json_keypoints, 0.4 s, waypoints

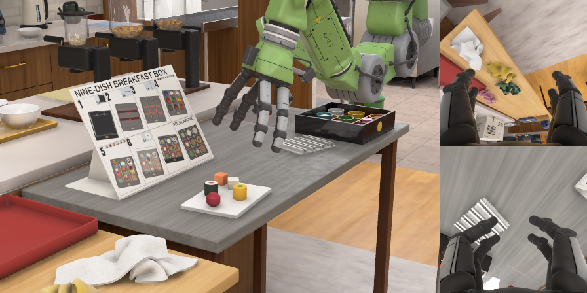R 453 -299 122, 0 -1 -100, 94 33 -1, 53, tips 18 -34 147, 18 34 147, -18 34 146, -18 -34 147. L 254 633 322, 27 26 -93, -69 72 0, 126, tips 18 74 147, 18 -74 147, -18 -74 147, -18 74 147. Base. Camera -78 1765 642, 30 -91 -28, -95 -32 0
{"right": {"points": [453.1, -297.4, 242.0, 418.4, -310.5, 122.3, 486.8, -286.6, 121.8], "thumb": [18.4, -34.2, 146.8], "index": [18.4, 34.3, 146.7], "middle": [-18.4, 34.0, 146.4], "ring": [-18.4, -34.1, 146.9]}, "left": {"points": [221.8, 602.0, 433.2, 203.5, 685.7, 321.8, 305.0, 580.7, 322.0], "thumb": [18.4, 74.0, 146.6], "index": [18.4, -74.1, 146.5], "middle": [-18.4, -74.1, 146.5], "ring": [-18.4, 74.1, 146.5]}, "base": [0.0, 0.0, 0.000]}

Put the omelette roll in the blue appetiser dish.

{"right": {"points": [463.3, -185.1, 242.2, 438.7, -211.2, 122.1, 488.4, -158.7, 122.3], "thumb": [18.3, -34.6, 146.8], "index": [18.4, 34.0, 146.6], "middle": [-18.4, 33.6, 146.8], "ring": [-18.4, -34.4, 147.0]}, "left": {"points": [221.9, 602.2, 433.0, 203.7, 685.9, 321.7, 305.2, 580.8, 322.0]}, "base": [0.0, -0.1, 0.000]}
